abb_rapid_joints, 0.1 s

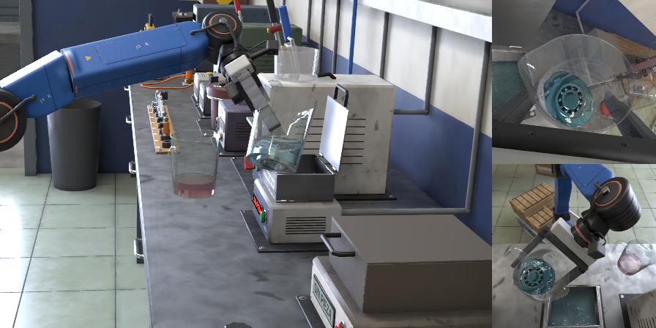R joints 30 16 62 -51 88 26, 785 -611 234, -25 -76 -60, -78 -21 59, 117. Camera -511 -1460 603, 78 56 -27, 59 -81 4
MoveAbsJ [29.7,16.0,62.2,-51.4,88.1,26.3], vmax, fine, tool0;
g_MoveTo 117.5;

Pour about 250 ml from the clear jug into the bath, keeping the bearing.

MoveAbsJ [31.2,14.2,61.0,-44.7,85.4,29.5], vmax, fine, tool0;
g_MoveTo 107.6;
